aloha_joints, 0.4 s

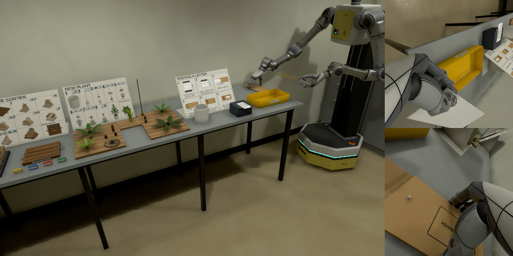R joints 37 13 -38 61 19 -47 18, 753 -107 773, 4 -5 -100, 93 38 2, 104, tips 8 -14 131, 24 112 135, 6 112 135, -11 110 131. L joints -14 20 -10 125 26 -44 137, 540 254 937, 73 -67 8, -39 -32 86, 0, tips 18 -45 133, 25 -59 134, 7 -58 134, -11 -70 130. Torso joints 820. Base. Camera 1546 1955 1530, -9 -88 -47, -99 13 -5
[-0.248, 0.358, -0.176, 2.179, 0.462, -0.759, 2.390, 0.00, 0.018, -0.045, 0.133, 0.025, -0.059, 0.134, 0.007, -0.058, 0.134, -0.011, -0.070, 0.130, 0.653, 0.221, -0.668, 1.058, 0.323, -0.824, 0.313, 1.00, 0.008, -0.014, 0.131, 0.024, 0.112, 0.135, 0.006, 0.112, 0.135, -0.011, 0.110, 0.131, 0.820, 0.000, 0.000, 0.000]

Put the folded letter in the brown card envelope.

[-0.247, 0.357, -0.176, 2.179, 0.461, -0.760, 2.391, 0.00, 0.021, -0.059, 0.127, 0.023, -0.048, 0.130, 0.006, -0.051, 0.130, -0.011, -0.071, 0.130, 0.689, 0.298, -0.745, 1.092, 0.646, -0.795, -0.029, 0.92, 0.004, -0.005, 0.133, 0.025, 0.104, 0.137, 0.006, 0.110, 0.135, -0.011, 0.107, 0.132, 0.820, 0.000, 0.000, 0.000]
